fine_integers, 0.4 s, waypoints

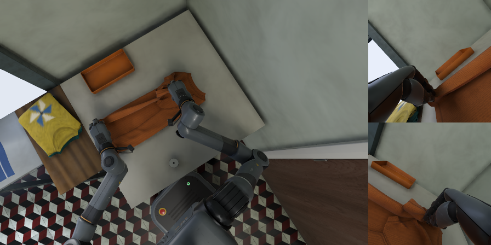R 507 -394 870, 28 -6 -96, 88 -39 28, 0, tips 12 44 123, 23 43 122, 6 57 128, -13 47 121. L 638 -78 838, 50 -12 -85, -81 28 -52, 0, tips 15 -41 124, 24 -48 124, 6 -54 126, -13 -48 121. Base. Camera 269 -220 2049, 9 -9 -99, -73 -69 0
50734,-39389,87035,24418,16043,2950,0,1219,4442,12295,2310,4251,12198,560,5714,12759,-1259,4731,12076,63834,-7842,83806,-16016,22082,-5796,0,1509,-4145,12413,2357,-4818,12415,560,-5406,12552,-1263,-4781,12102,0,0,0

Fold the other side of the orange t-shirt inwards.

49237,-38839,84899,24776,14919,3487,0,2301,8325,10001,2189,2398,11140,560,3806,11748,-1214,4749,12043,63240,-7885,83166,-15259,21428,-6797,0,2308,-8407,9898,2200,-2618,11175,560,-3893,11763,-1312,-4823,12098,-1,-1,0
